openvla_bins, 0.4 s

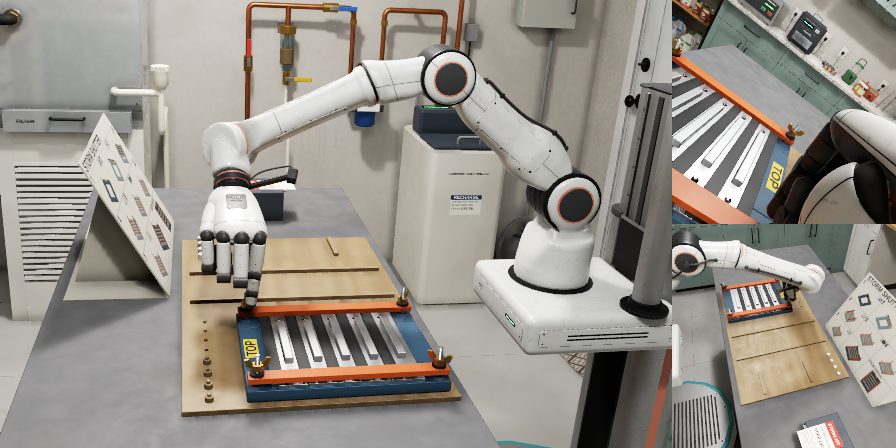R -148 127 1312, 0 99 11, 19 11 -98, 0, tips 30 63 114, 25 65 176, 9 62 106, -14 57 94, -31 55 85. Base. Camera 645, 5 -94 -34

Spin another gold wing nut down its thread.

108 124 137 128 128 128 0 128 128 128 128 128 128 128 128 128 128 128 128 128 128 128 128 128 128
